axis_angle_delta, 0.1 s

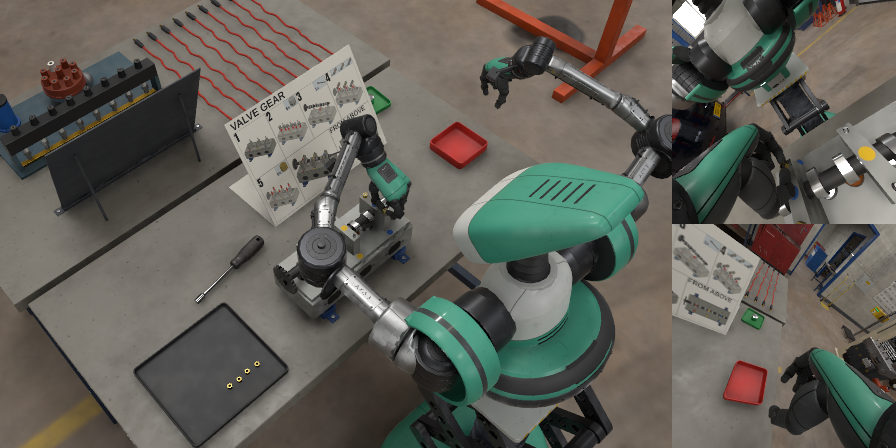R 472 -400 252, -1 0 -100, 97 -26 -1, 22, tips 15 21 124, 16 72 125, 6 44 74, -10 40 66, -21 39 60. L 432 -13 153, 0 0 -100, 100 10 0, 0, tips 18 -35 105, 19 -57 107, 6 -44 70, -10 -40 62, -21 -39 56. Base. Camera -257 697 1404, 47 -38 -80, -65 -76 -2

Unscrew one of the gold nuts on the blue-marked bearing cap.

right position: 0.0 0.0 0.0; thumb: 0.0 0.0 0.0; index: 0.0 0.0 0.0; middle: 0.0 0.0 0.0; ring: 0.0 0.0 0.0; little: 0.0 0.0 0.0
left position: 0.0 0.0 0.0; rotation: 0.04 -0.01 1.00 12.0; gripper: 0.0; thumb: 0.0 -0.6 -0.2; index: 0.1 0.7 -0.3; middle: 0.0 0.0 -0.2; ring: 0.0 0.0 -0.3; little: 0.0 0.0 -0.2
base: 0.0 0.0 0.0
